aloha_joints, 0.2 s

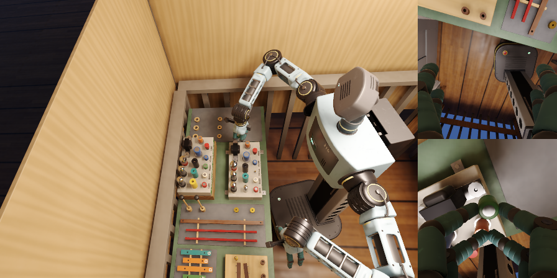R joints 50 78 -69 126 -107 80 -5, 363 -299 945, 0 -1 -100, -60 -80 0, 19, tips 19 -16 130, 19 19 131, -19 7 127, -19 -5 127. L joints 103 85 -88 133 -79 100 -41, 340 300 1119, 0 0 -100, 0 -100 0, 112, tips 19 66 131, 19 -66 131, -19 -66 131, -19 66 131. Torso joints 783. Base. Camera 534 432 2176, 0 -53 -85, -97 19 -12
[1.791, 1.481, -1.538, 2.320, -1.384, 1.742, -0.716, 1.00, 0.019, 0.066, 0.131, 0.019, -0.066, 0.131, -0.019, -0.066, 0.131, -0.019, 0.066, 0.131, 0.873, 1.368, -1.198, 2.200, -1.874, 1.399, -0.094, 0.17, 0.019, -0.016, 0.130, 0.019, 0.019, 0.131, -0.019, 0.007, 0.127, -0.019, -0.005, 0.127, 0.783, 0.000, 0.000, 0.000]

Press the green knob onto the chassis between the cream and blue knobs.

[1.791, 1.483, -1.539, 2.321, -1.385, 1.741, -0.717, 1.00, 0.019, 0.066, 0.131, 0.019, -0.066, 0.131, -0.019, -0.066, 0.131, -0.019, 0.066, 0.131, 0.922, 1.148, -1.238, 2.299, -1.943, 1.541, 0.184, 0.04, 0.019, -0.007, 0.127, 0.019, 0.003, 0.125, -0.019, 0.003, 0.126, -0.019, -0.001, 0.125, 0.783, 0.000, 0.000, 0.000]
